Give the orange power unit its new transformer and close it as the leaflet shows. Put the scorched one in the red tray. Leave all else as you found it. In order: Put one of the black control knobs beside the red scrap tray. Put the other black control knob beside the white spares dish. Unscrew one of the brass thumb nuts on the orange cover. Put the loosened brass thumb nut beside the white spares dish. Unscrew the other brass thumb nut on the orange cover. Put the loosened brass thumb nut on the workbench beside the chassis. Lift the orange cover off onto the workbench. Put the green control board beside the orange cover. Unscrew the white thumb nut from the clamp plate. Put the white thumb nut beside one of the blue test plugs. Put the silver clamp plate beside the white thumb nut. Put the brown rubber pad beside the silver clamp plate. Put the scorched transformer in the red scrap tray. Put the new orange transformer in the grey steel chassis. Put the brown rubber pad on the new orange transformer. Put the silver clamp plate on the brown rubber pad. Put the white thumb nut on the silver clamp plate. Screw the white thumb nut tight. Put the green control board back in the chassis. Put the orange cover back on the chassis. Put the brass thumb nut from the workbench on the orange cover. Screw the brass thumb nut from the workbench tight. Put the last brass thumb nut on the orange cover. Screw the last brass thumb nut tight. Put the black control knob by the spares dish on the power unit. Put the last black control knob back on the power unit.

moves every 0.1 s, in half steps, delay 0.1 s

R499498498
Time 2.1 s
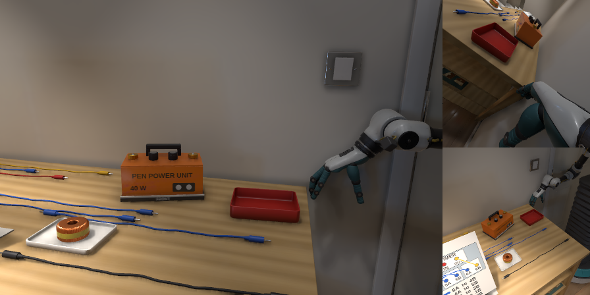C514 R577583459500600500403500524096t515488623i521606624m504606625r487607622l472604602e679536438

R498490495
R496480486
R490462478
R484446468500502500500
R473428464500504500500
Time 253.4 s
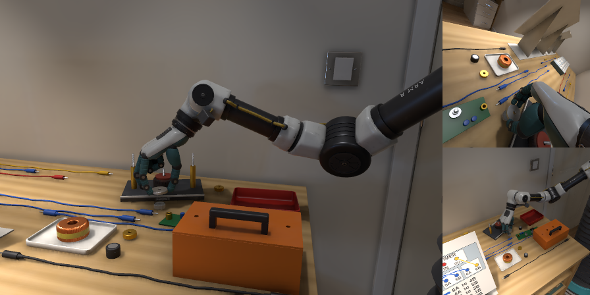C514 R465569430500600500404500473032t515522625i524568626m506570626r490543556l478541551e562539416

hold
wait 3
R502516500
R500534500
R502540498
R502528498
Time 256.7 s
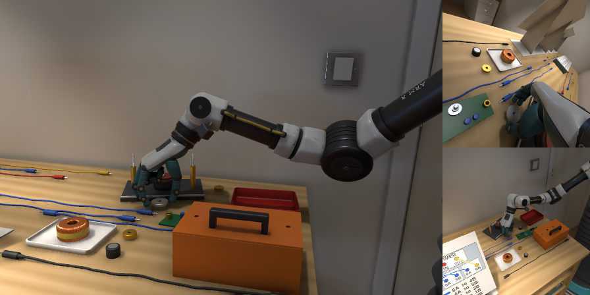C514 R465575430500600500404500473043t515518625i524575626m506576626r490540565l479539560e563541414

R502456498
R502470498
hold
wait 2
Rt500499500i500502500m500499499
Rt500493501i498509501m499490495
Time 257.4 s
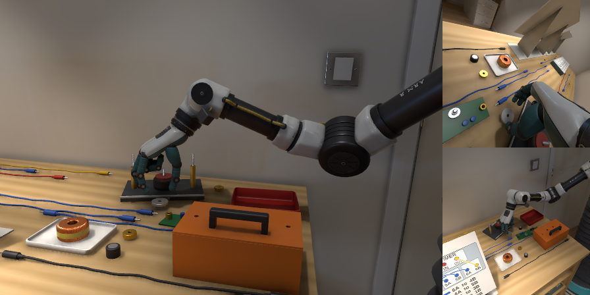C514 R465568430500600500404500473043t515518625i524575626m506576626r490540566l479539560e562539416

Rt500483501i495520501m499477480
Rt500475499i494525499m500471462
Rt501478498i494519497m501480457
Rt500487497i496510497m501492475
Rm501499489
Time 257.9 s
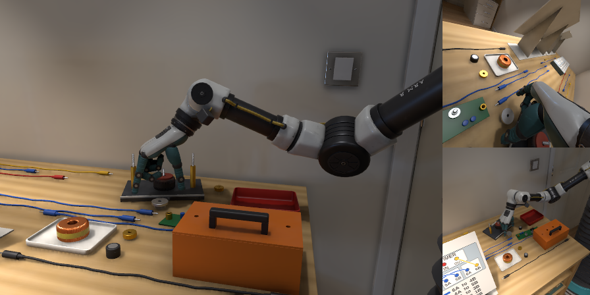C514 R465568430500600500404500473066t515493624i517602625m506544586r490540566l479539560e562539416

Rm500500496
hold
hold
hold
R504488499500508500500t500504501i500498501
R502476500500520500500t501516501i500488501
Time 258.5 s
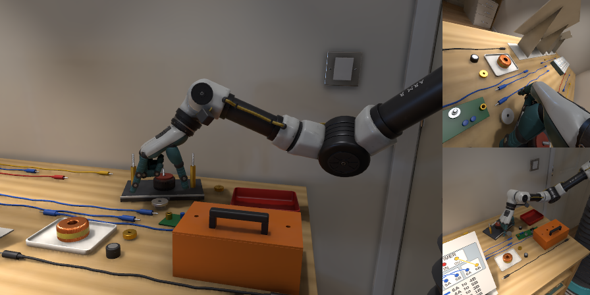C514 R465568430500600500404500473071t515488623i515604624m506543574r490540566l479539560e562539416

R503454506500542500500t501517498
R500438516500562500500t500514494i500488496
R498442543500580502500t500512487i500489488
R495458567500590502500t500510486i500488483
R496480585500594500500t500506498i500496498m500500499
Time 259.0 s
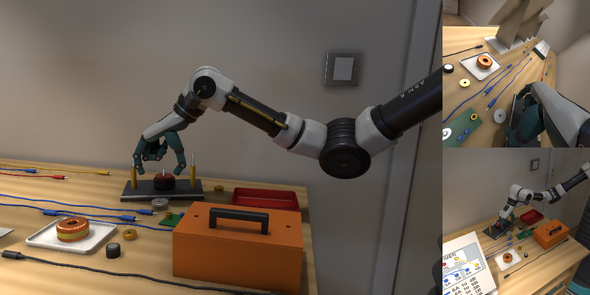C514 R465559434500600500401500511039t516510617i515585621m506543574r490540566l479539560e561540415

R496492589502594500500t500500498i500499496m501500500
R498506583502590498500t499501498i500498498m501500500
R498514569502580500500t500507495i501492495m500500498r500500498l501501498
R500518542502558500500t500501496i500499496m499500500r500500501l500501500
R501518520502538500500t500500501i500499499m499500500r499500500
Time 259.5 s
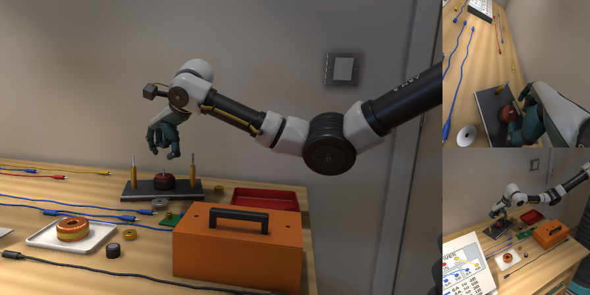C514 R463558454500600499435500576028t515517609i516577610m507543574r490540565l479539559e551536409

R503510506t500497499i500503498m500500501r500500501l500500501
R502504500502506500500
hold
hold
hold
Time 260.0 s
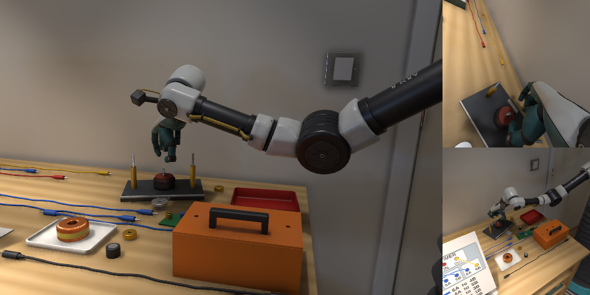C514 R463561457500600500449500586029t516516607i516578607m506543574r490540566l479539560e548535406

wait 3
R504516497
R506536497
R506548497
R504544497
R502536498
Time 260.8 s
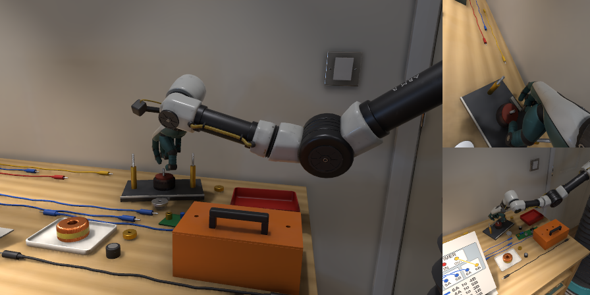C514 R463567457500600500449500586029t516516607i516578607m506543574r490540566l479539560e550536405

R502526498500502500500
R502512498
R502502498500500500500
hold
hold
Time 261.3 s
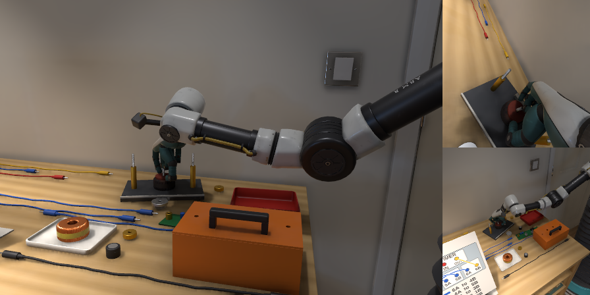C514 R463573457500600500450500586029t515516607i516578607m506543574r490540566l479539560e550537404

Rt501505500i500495501
hold
hold
Rt500500499i500499499
Rt500503499i500497499m500500498r500500498l500500498
Ri501496499m500500497r500500497
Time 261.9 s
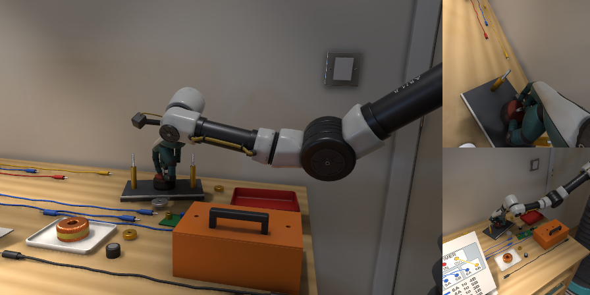C514 R463573457500600500449499586026t516519607i516576608m506543574r490540566l479539560e550537404

Rm500500497r500500497l501500497
Rm500500497r500500497
Rt500503499i500496499m500500497r500500497l501501498
Rm500500497r500500497l500500498
Rm500500497r500500497l500500498
hold
R504494497m500501498r500501498l500501498
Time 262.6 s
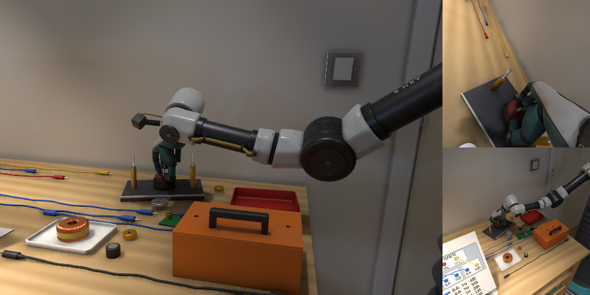C514 R463573457500600500449500586025t516519606i516575607m506544567r490540559l479540554e550537404

R504488497
R504480497
R504474497m500500499r499502499l500501499
R502468498
R502464498
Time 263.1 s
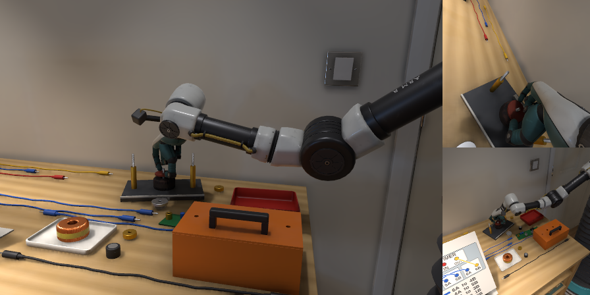C514 R464570457500600500449500586025t516520606i516575607m506545565r490542557l478541552e550537405

R502466498
hold
hold
hold
R503496493500490500500
R504494483500478500500
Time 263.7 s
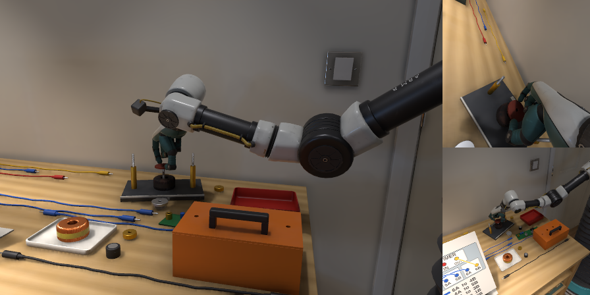C514 R464566457500600500449500586025t516520606i516575607m506544565r490543557l478542552e549536405

R505496467500456500500
R505496451500436500500
R507496436500420500500
R506496430498412500500
R508496426498408500500
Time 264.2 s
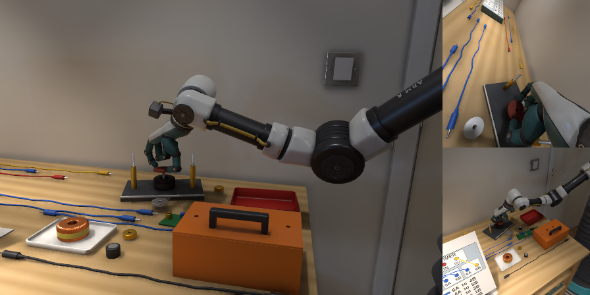C514 R464566449500600501420500560025t516520606i516575607m506544565r490543557l478542552e557540410

R506498428498408500500
R507508434498412502500
R505516447498420502500
R505520467498440500500
R502514484498462500500
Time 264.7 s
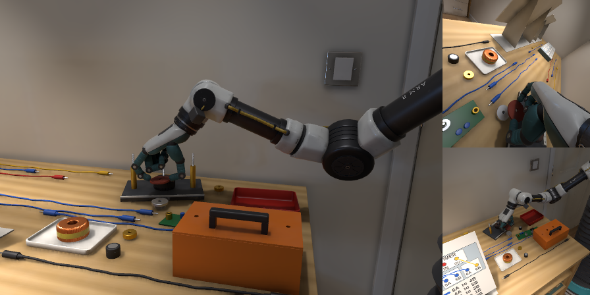C514 R465568433500600501400500490025t516520606i516575607m506544565r490543557l478542552e564540416

R501506494498482500500
R502500498
hold
hold
hold
